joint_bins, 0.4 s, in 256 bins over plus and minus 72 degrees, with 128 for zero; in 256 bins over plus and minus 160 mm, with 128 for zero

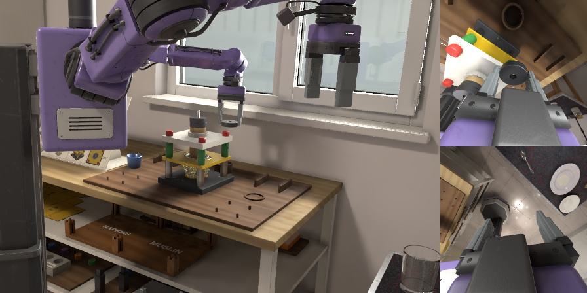R joints 161 65 35 99 -21 -124 66, 451 -399 419, 0 0 -100, 0 -100 0, 94. L joints 94 60 83 81 -44 -106 118, 547 359 222, -8 -15 -98, 90 -44 0, 57. Torso joints 821. Base. Camera 18 -1089 515, 32 92 -24, 95 -31 4

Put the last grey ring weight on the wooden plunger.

128 128 128 128 128 128 128 255 143 141 128 154 148 100 108 127 128 128 128 128
